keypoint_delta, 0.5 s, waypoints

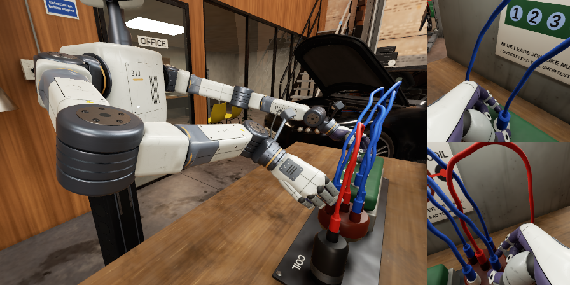R 256 257 395, 72 68 15, 24 -3 -97, 11, tips 15 28 124, 15 65 125, 7 43 72, -10 40 63, -22 40 56. L 516 272 641, 12 71 -69, -99 2 -15, 16, tips 15 -25 124, 15 -69 126, 6 -42 72, -10 -40 65, -21 -38 57. Base. Camera 1202, -1 30 95, 100 3 0

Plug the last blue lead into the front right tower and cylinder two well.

R481482500497501503499501495t500500500i499500500m499501502r500500503l501500503 L493482518494501501503500502t500500500i500500500m500499502r500500501l500499501
